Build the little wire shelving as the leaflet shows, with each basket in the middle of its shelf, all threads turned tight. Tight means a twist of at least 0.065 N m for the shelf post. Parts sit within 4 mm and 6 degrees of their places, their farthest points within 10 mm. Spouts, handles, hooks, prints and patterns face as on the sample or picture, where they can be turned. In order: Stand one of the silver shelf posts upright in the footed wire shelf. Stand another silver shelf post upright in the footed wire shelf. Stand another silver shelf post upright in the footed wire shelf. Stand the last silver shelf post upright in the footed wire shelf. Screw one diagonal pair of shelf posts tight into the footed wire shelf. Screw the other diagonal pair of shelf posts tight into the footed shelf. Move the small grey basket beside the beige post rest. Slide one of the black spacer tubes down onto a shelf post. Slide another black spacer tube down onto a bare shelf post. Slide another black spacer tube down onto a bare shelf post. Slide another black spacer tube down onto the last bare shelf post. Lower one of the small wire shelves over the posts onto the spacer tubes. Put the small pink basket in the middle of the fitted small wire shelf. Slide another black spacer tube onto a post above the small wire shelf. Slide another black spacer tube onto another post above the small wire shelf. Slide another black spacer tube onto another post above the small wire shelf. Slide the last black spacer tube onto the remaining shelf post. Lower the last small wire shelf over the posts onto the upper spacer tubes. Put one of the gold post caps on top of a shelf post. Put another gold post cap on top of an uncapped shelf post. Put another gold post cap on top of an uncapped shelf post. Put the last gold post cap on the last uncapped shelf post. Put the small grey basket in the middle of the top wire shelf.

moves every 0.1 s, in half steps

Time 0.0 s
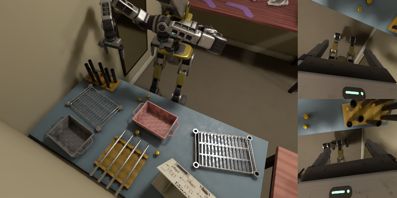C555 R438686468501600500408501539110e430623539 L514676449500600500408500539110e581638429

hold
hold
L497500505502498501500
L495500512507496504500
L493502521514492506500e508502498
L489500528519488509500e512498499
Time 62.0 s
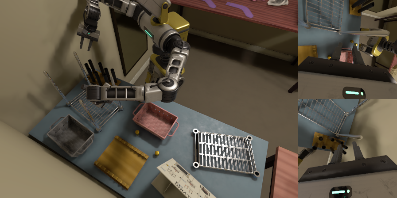C555 R398659452455587482414452484032e413617534 L442676377504586551555455571032e512634354

R477500498546412508500e498504499 L479462483478420467500
R476500496543412506500e498502494 L477466486479418471500
R476498496542412502500 L476468488482416472500
R477496498543412498500 L474470489487414475500
R476496496540414495500 L472474489488414479500e487466514
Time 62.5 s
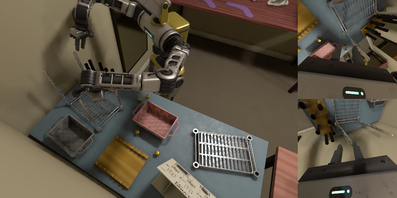C555 R392659452465592485456469416032e412618531 L436667373497593536483464592032e509624357

R476496494537414491500 L470476488490412478500e485464519
R474494495533414484500 L468476490491410482500e481466520
R473494493529418479500 L468480490493410483500e481472520
R477498494523430477500 L470482490493410483500e477474523
R484502494516446477500 L470482490496410485500e474472526
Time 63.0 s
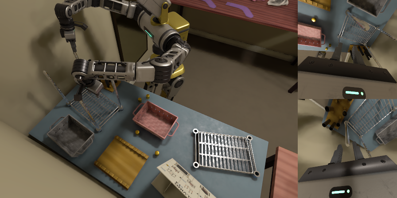C555 R385657450490599496535500406032e411619520 L427660370490598520410483540032e504615363

R489508497510464483500 L468482488496410487500
R493514498503480489500 L467482487494408487500
R496512499 L467484487494408487500
L469486486496410487500
R500500500500500500500 L470492482497412488500e450494543
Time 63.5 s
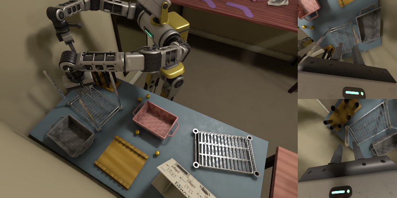C555 R383660449500600499552499414032e410621515 L419656367491599508407494464032e493610372

L471496479495414489500
L476502482495428489500
L483514484495446491500
L490524488496466493500
L496528493499482496500
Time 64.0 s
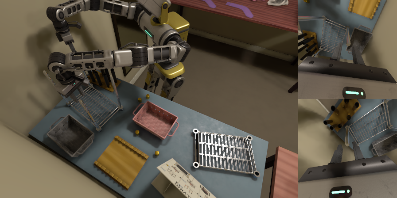C555 R383659449500600499552499414032e411621515 L412658362499600500450500413032e481614382

L499518498
hold
hold
hold
hold
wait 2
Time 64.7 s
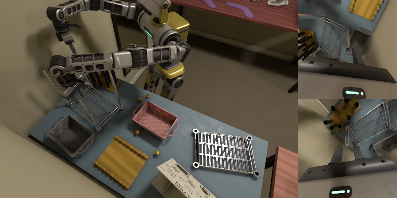C555 R383659449500600499552499414032e411621515 L412660361500600500453500412032e481615381

R500516500502492499500 L499514498500490500500
R500532500502486499500 L499530496500482500500
R500540500 L499538496500488500500
R500540500 L499536498500496500500
R500532500 L500530500
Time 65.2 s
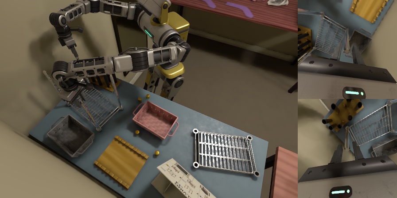C555 R383667449501600500557500418032e409625515 L412667361500600500460500408032e482618379

R500524500 L501524502
R500512500 L500512500
R500504500500500500481 L500504500500500500481
L500500500500502500500
R500500500500510500500 L500500500500510500500
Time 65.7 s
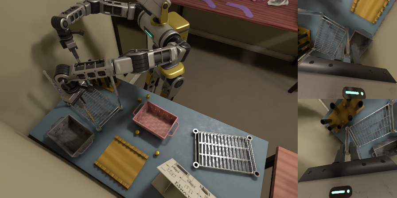C555 R383671449501600500557500418016e409627516 L412671361500600500460500408016e482619378

R500500500500546500500e502490501 L500500500500546500500
R500500500500586500496 L500500500500586500500
R500500500501604502500 L500500500500604500496
R500500500501608502500e502490501 L500500500500608500500
R500500500501610502500 L500500500500608500500
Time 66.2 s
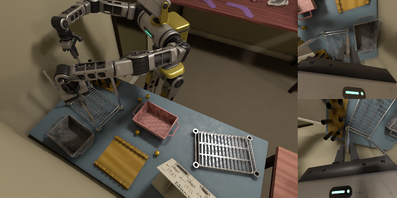C555 R383671449501600500484500401016e409625516 L412671361500600500408500461016e483620377

R500500500501610502500 L500500500500610500500
R500502500500608500500e502490499 L500502500500610500500e499504498
R500506500500608500500 L500504500500610500500
R500508500502610499500 L500508500500610500500
R500510500502610499500e502492499 L502510499500610500500e503504495
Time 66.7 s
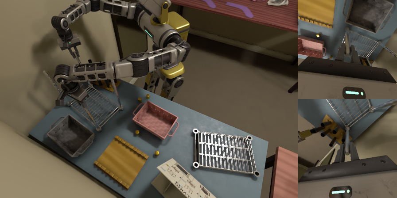C555 R383671449500600499407500464016e410623516 L412671361500600500420500560016e482622376

R500510500502610499500e504488499 L502510499500610500500
R500510500502610499500e504492499 L502510499498610501500
R500510500502610499500e504492499 L502510499498608501500
R502510499502608499500 L504510499498608501500
R502510499502608499500 L503510497498610501500
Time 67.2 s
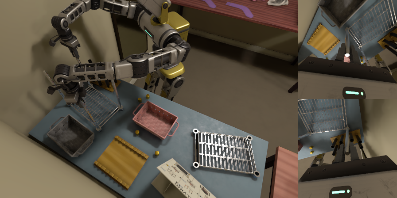C555 R383671449500600499422500563016e411619516 L412671361500600500512500599016e482623376

R502510499502610499500 L503510497498610501500
R502510499499610498500e504490499 L503510497498610501500e504502493
R502510499499610498500e506486498 L503510497500610500500e503502495
R502510499499610498500e503490497 L503510495500610500500e503506495
R502510499499608498500e502492499 L503510495498610501500e504506491
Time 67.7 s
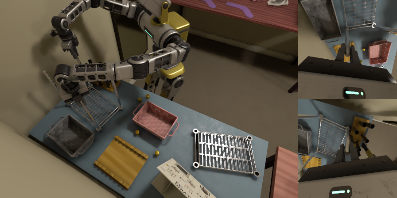C555 R383671449499600500516500599016e412616516 L412671361500600500592500539016e482624375

R502510499499608498500e504492499 L501510496498608501500e504506491
R502510499499610498500e504490499 L501510496500608500500e503506495
R502510499499610498500e504490499 L501510496498610501500e503506495
R501510498499602498500e504492499 L501510496498602501500e505506495
R501510498499562498500 L499510496500562500500
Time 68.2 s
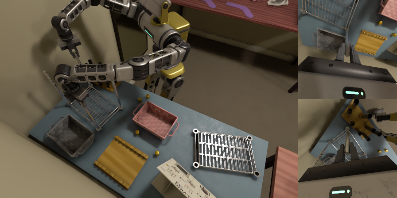C555 R383671449500600500593500538016e414613514 L412671361500600500581500442016e482625375

R501510498499522498500 L499510496500522500500
hold
hold
R498502499500500500500 L498502499500500500500
hold
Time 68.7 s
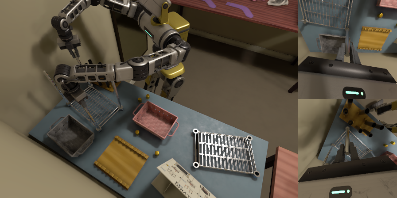C555 R383671449500600500596500528016e414612514 L412671361500600500574500433016e482625375

L499502498
hold
R499502498500496500511 L499502498500496500511
R501504498500460500500 L499504498500460500500
R502508499499416498500 L499508498500416500500
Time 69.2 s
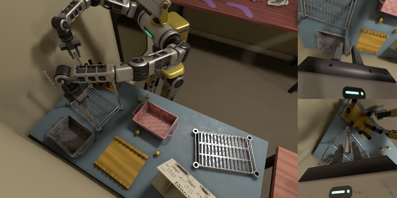C555 R383672449500600500588500548027e414613514 L412672361500600500587500451027e482625375

R502506501499396498500e494514508 L500504500498396501500
R501502502498392501500 L500500500498392501500
R500498500498390501500 L500498500500390500500e499492504
R500498500500390500500 L500500500501390502500
R500500500500390500500e496508499 L498500501501390502500
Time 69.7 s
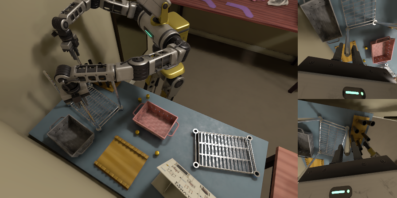C555 R383672449500600500513500599027e412617516 L412672361500600499591501541027e483625374

R500500500500390500500 L500500500502390499500
R500498500500390500500 L500498500502390499500e497494505
R498500501500392500500 L500500500500390500500
R500498500500392500500e498508499 L500498500500390500500
R500500500500390500500 L500500500500392500500
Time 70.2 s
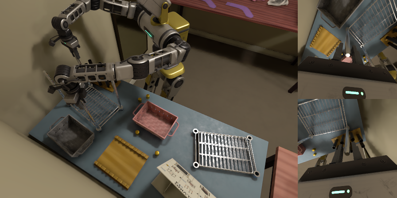C555 R383671449500600500415500553027e411620516 L412671361500600500499500600027e483624375

R500498500500390500500 L500498500500392500500e499492504
R500500500500390500500 L500498500500390500500
R500500500500390500500e498506501 L500498500500390500500
R500500500500390500500 L500502500500390500500
R500498500501392502500 L500500500501390502500e502490501
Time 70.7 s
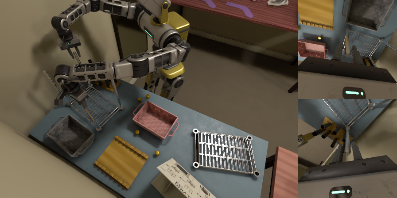C555 R383671449500600500412500453027e410623516 L412671361500600500413500549027e482622376

R500500500500392500500 L500500500501390502500
R500500500500390500500e498508501 L500498500500392500500
R499498498500390500500 L500498500500392500500
R500498500500390500500e500502500 L500498500500390500500
R500500500500390500500 L500500500500390500500
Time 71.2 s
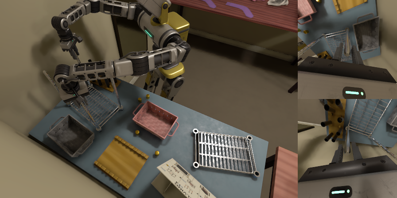C555 R383671449500600500487500401027e409625516 L412671361500600500409500459027e482621377

R500500500500390500500 L500500500500390500500e500490506
R500500500500394500485 L500498500501394502485
R500498500500430500500 L500498500501430502500
R500500500500478500500 L500500500500478500500
R500500500500534500500 L500500500500534500500
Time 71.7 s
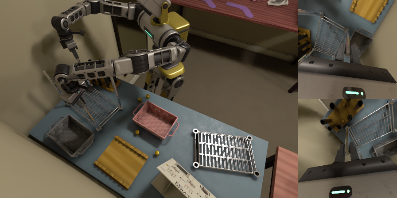C555 R383671449500600500556500417016e409627516 L412671361500600499459500409016e482619378

R500500500500580500500e502490501 L500500500500580500500
R500500500500602500500 L500500500500602500500
R500500500500608500500 L500500500500608500500
R500500500500610500500e504490499 L500500500500608500500e498502499
R500500500500610500500 L500500500499608498500
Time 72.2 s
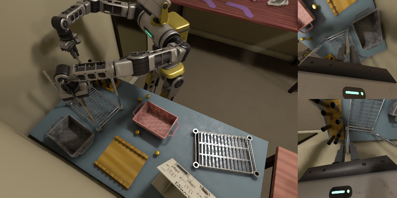C555 R383671449500600500458500409016e409624516 L412671361499600500401499487016e483621376

R500502500500608500500 L500502500499610498500
R500504500500608500500e502490499 L502506499499610498500
R500506500500610500500 L502508499499610498500
R500508500500610500500 L502510499499610498500e504504499
R500510500500610500500 L502510499498610499500e503502497
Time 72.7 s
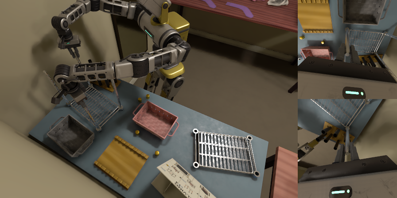C555 R383671449500600500400500491016e410622516 L412671361499600500439499579016e482622376

R500510500500610500500 L502510499498610499500e503506495
R500510500500610500500 L502510499498610499500e502510493
R500510500500608500500 L501510498498610499500e503506495
R500510500500608500500 L501510498498610501500e504504493
R500510500500610500500e504488499 L501510498498608501500e504506493
